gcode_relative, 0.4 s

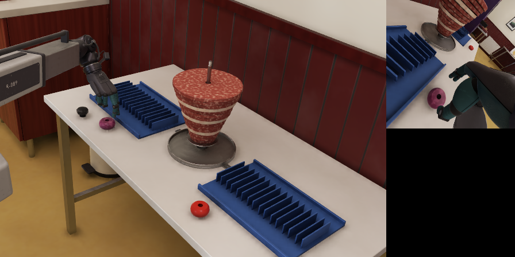R 693 76 82, 2 2 -100, -22 -97 -2, 75, tips 15 3 122, 24 92 122, 6 93 123, -9 31 78, -18 32 71. Base. Camera -418 -869 886, 76 40 -52, 51 -86 7

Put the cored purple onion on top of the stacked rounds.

G91 G1 X1.3 Y5.9 Z-3.6 A-0.7 B1.4 C1.3 S75.4
